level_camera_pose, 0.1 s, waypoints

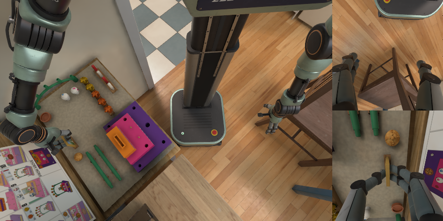R -484 738 105, 0 100 0, -74 0 -67, 3, tips 0 -10 145, 12 10 146, -12 10 147. L 486 967 248, 12 99 4, 0 -4 100, 126, tips 0 75 145, 12 -74 147, -12 -74 147. Base. Camera 1592, -6 95 30, 100 7 0
R379685276500600500426500433003t500500500i500500500m500500500 L622742312512599504500496600126t500500500i500500500m500500500 B500500500

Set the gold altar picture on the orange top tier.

R379682276500600499425500434000t500522488i500484491m500482491 L622742312513599503500497600126 B500500501
